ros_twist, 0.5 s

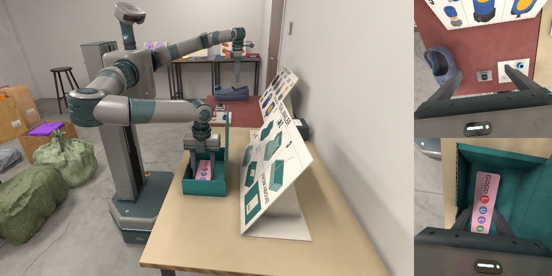R 494 -533 838, 0 0 -100, 100 -2 0, 57. L 627 241 1030, 0 0 -100, 0 -100 0, 128. Base. Camera 599 -1240 1367, -11 88 -46, 99 10 -4

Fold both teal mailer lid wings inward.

right_twist: {linear: {x: 0.000, y: 0.001, z: 0.006}, angular: {x: 0.00, y: 0.00, z: 0.00}}
right_gripper: {position: 0.072}
left_twist: {linear: {x: 0.000, y: 0.000, z: 0.000}, angular: {x: 0.00, y: 0.00, z: 0.00}}
left_gripper: {position: 0.128}
cmd_vel: {linear: {x: 0.000, y: 0.000}, angular: {z: 0.000}}
